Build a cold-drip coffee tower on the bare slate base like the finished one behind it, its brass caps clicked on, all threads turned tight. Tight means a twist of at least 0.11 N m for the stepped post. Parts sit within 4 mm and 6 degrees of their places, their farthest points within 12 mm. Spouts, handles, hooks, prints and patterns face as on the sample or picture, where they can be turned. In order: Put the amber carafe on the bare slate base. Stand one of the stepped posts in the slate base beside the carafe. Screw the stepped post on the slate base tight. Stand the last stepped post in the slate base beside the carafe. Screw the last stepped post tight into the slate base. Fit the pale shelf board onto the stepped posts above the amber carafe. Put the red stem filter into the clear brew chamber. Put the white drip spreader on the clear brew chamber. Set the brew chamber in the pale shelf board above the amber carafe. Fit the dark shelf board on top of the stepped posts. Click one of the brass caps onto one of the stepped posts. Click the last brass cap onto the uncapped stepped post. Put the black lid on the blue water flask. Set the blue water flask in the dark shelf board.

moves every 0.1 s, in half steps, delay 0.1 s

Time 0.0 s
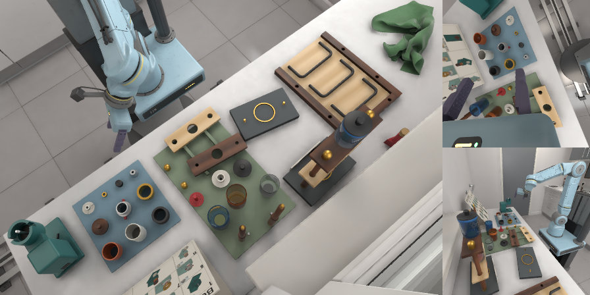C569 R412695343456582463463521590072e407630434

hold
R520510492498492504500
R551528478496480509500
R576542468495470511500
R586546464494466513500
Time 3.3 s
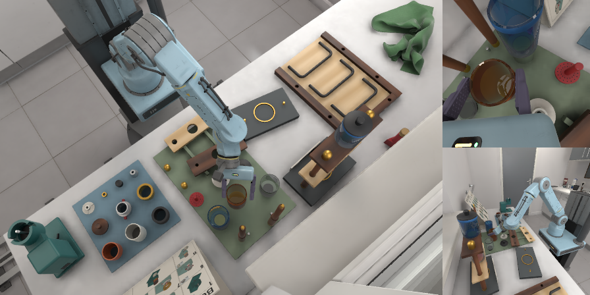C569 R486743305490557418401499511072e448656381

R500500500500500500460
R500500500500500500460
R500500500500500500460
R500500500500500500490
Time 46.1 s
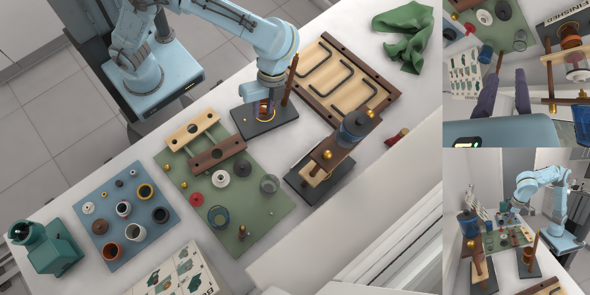C569 R516694348496591459589522539028e448643408

R478518434488432539500
R477518433486432542500
R478520434488434543500
R478520434487434545500
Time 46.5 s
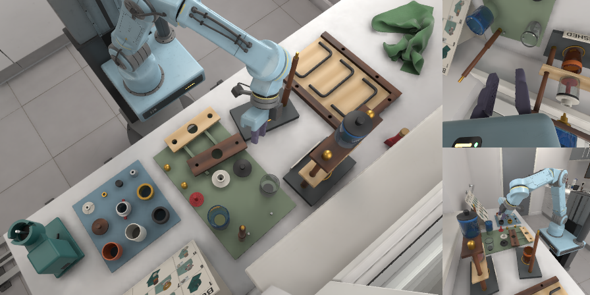C569 R510699332494584447542551575028e447644402

R478518434489436546500
R476516435487438549500
R479518432488440552500
R479520432488442552500
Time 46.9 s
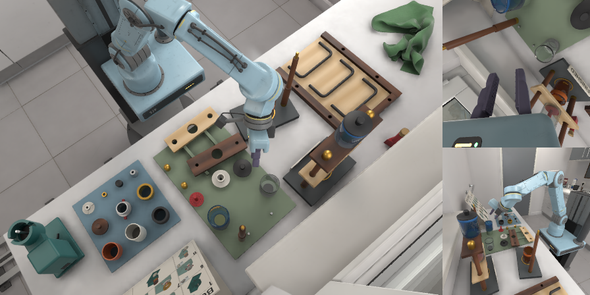C569 R506703317492577436483562577028e447647397

R478518434490444553503
R478518436491444556500
R478516434490446557506e498516468
R478518434489448559500e500518467
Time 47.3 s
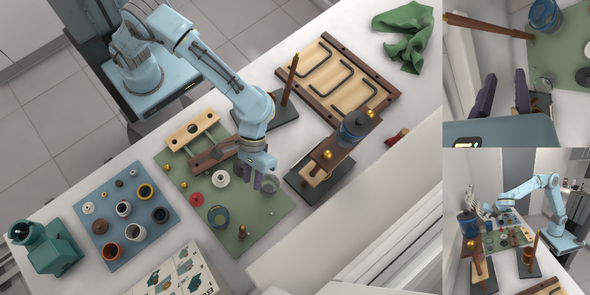C569 R501707303491568427430548554033e447650390

R478518434488450561503e503518470
R478518436490452562500
R479516439491456560500
R488510461495474538500
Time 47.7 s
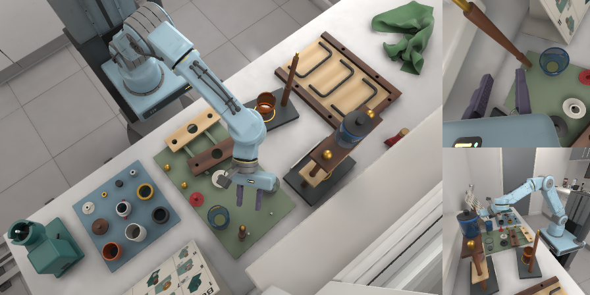C569 R496711288490558419402510519037e448654384

R497502488497492512500
hold
hold
R497508483
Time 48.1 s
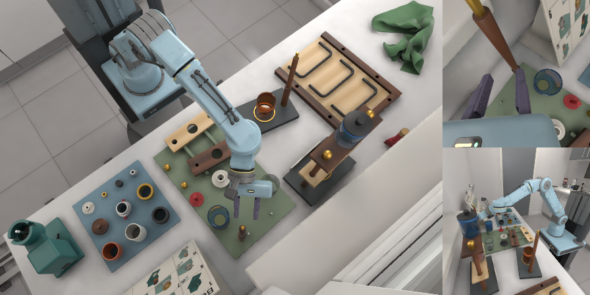C569 R495711285490555417401500511037e449655383

R496514467
R494518462
R498514468
R497512470
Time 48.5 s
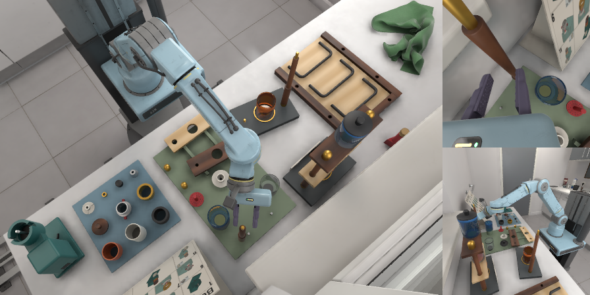C569 R495714279490555417401500512037e449658379

R498514472
R502508483
R507502495
R507500499
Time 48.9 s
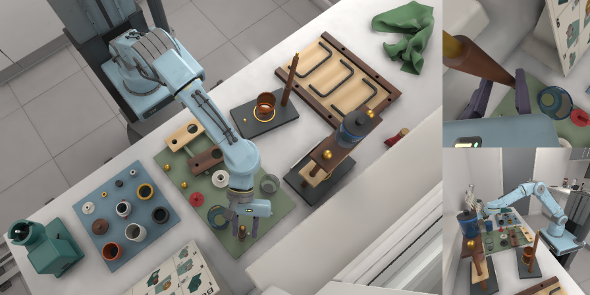C569 R494716274490555417401500512037e450662375

hold
hold
R500498500500500500463
hold
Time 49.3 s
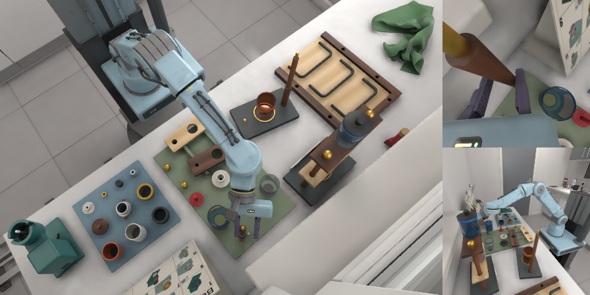C569 R495716274490555417401500512037e451662375

hold
hold
hold
hold
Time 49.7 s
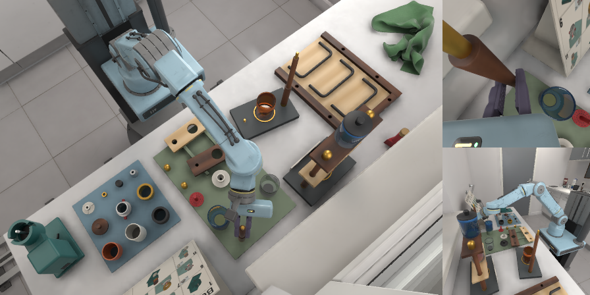C569 R495716274490555417401500512015e451662375

hold
hold
R500476500
R501450507
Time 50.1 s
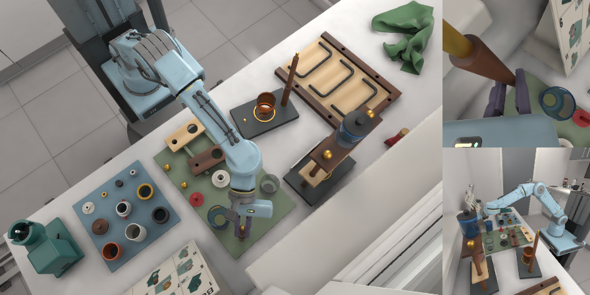C569 R495716274490555417401500512015e451662375

R502436537500494500500
R505442569500488500500
R505454591500486500500
R507466601500486500500
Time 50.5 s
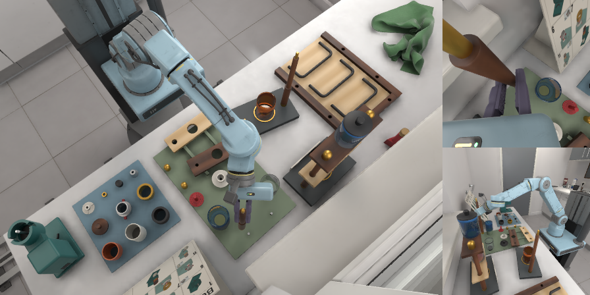C569 R496703284495555417400500506015e447655382

R505478605500486500500
R506484607503486499500
R506494607502486501500
R507500610500484500500
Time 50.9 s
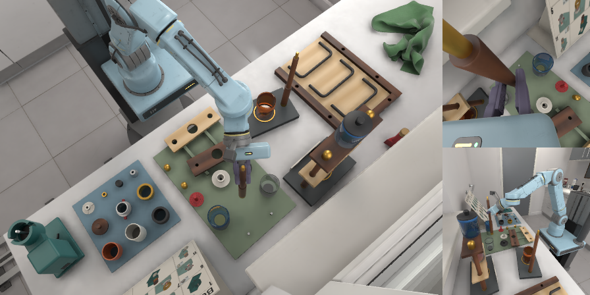C569 R497699307505556417400500495015e439643398

R508506608500482500500
R508510608500484500500
R508514608500484500500
R508514608502484501500
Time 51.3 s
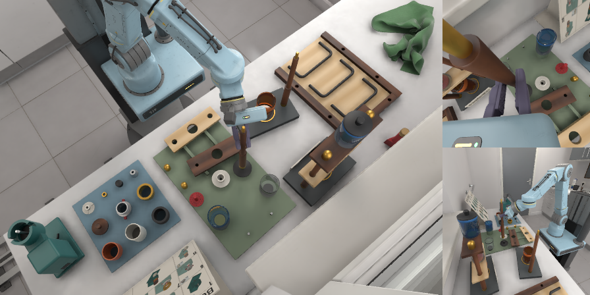C569 R499700331515555418402500482015e432636411

R507514610502484501500
R507514610500486500500
R506514607501486498500
R508514608501484498500
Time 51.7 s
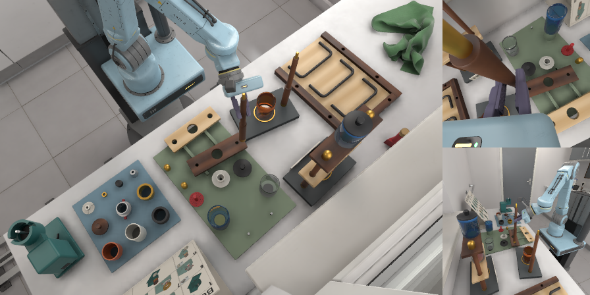C569 R500704357526555421405501470015e424632424

R508512604500486500500
R505510587500488500500
R503508553502492501500
hold
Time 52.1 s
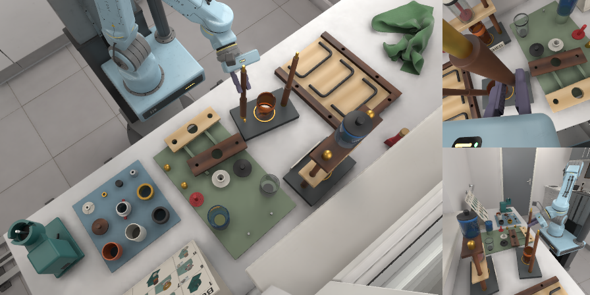C569 R501706375533555423408501461015e420631429

hold
hold
R506508487
R510518474
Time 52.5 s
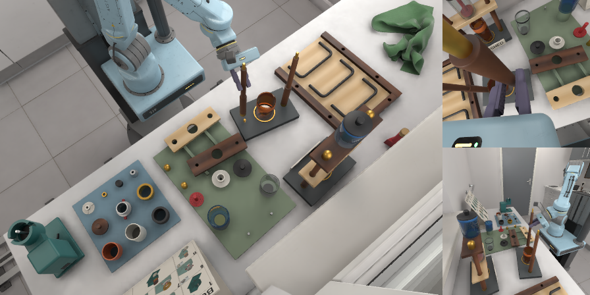C569 R501706375533556424408501461015e420631429

R508518479
R503514495
R499512502
R500514500
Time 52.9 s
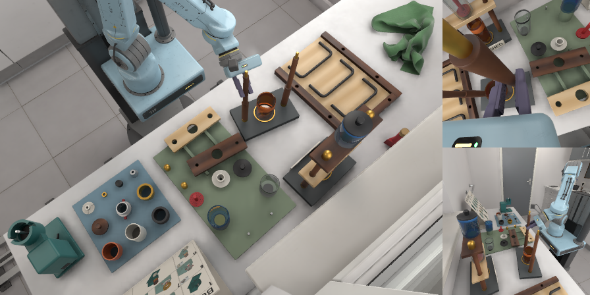C569 R503710372533556424408500461015e424632426

R500514500
R502512501
R500508500
hold
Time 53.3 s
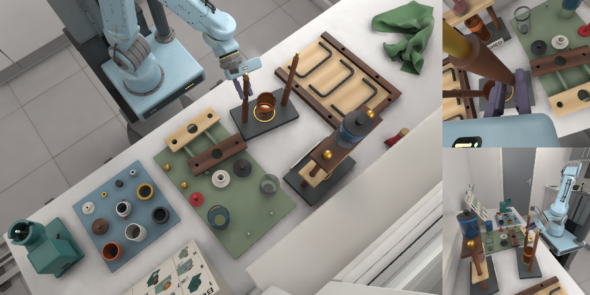C569 R503713372533555423408500461015e426633425

R500502500500500500500
hold
hold
R500502500500500500513
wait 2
